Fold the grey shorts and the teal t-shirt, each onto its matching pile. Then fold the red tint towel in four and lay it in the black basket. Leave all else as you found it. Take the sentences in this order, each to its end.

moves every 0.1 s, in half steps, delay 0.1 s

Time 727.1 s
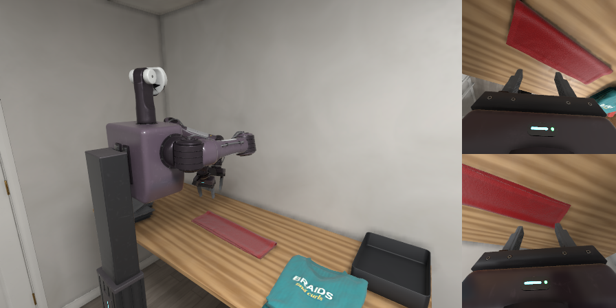C514 R466638563508596526405500531065e513550500 L473638590491596474595500469067e414542584

R500498496
hold
hold
B501498496
B503492485
B505484470
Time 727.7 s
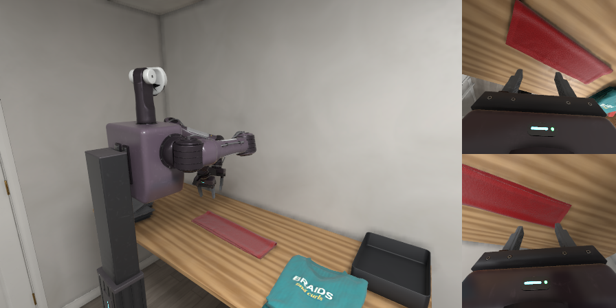C514 R467638563509596526405500531065e514550499 L475638589491596474595500468067e415542584

B507476456
B509469444
B511465436
B511463432
B510464433
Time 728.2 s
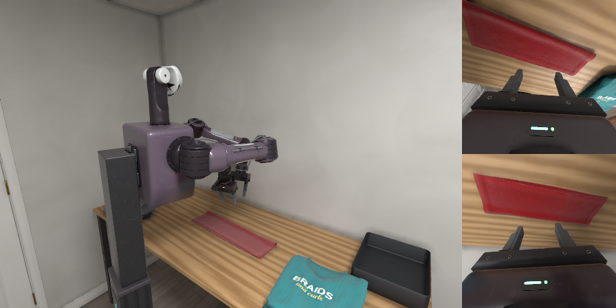C514 R501638541514596524413500550065e532550473 L514638566486596476587500450067e449542574

B509466438
B508471446
B507477457
B505485470
B503493485
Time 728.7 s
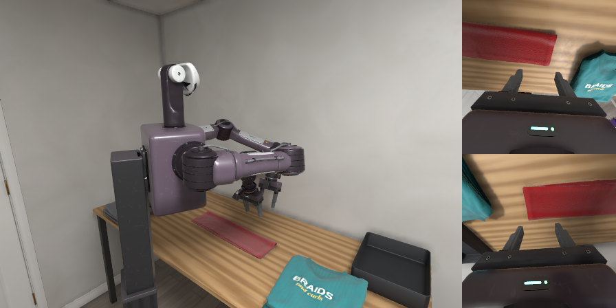C514 R529638513518596521425500567065e546550438 L547638534481596480574501433067e487542555

hold
hold
hold
hold
hold
